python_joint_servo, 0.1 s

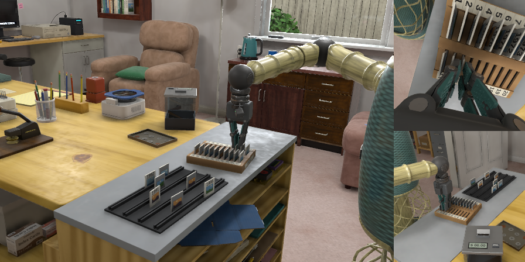R joints 102 46 79 121 97 84 -22, 613 -125 59, -3 0 -100, 100 9 -3, 8. Torso joints 483. Camera 123 1116 550, 44 -84 -32, -88 -48 3
arm.servo_j([1.773, 0.809, 1.374, 2.110, 1.695, 1.463, -0.381])
arm.gripper.move(0.008)
torso.move(0.483)

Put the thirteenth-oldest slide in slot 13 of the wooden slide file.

arm.servo_j([1.779, 0.809, 1.377, 2.110, 1.702, 1.467, -0.381])
